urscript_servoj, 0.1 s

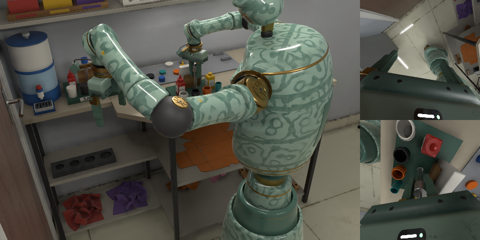R joints 89 60 -83 118 123 -113 -163, 423 -273 114, -2 -2 -100, 97 -22 -1, 24. L joints 144 70 -113 101 162 -139 84, 412 410 324, 0 0 -100, 0 -100 0, 110. Torso joints 325. Base. Camera -135 1150 889, 34 -76 -56, -92 -39 -3
servoj([1.5464, 1.0431, -1.4570, 2.0521, 2.1432, -1.9714, -2.8363]) # right
rq_move(199) # right
servoj([2.5180, 1.2193, -1.9684, 1.7592, 2.8329, -2.4191, 1.4639]) # left
rq_move(0) # left
set_torso([0.325])
set_base([0.000, 0.000, 0.0000])

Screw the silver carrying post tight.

servoj([1.5489, 1.0421, -1.4613, 2.0491, 2.1426, -1.9679, -2.8049]) # right
rq_move(255) # right
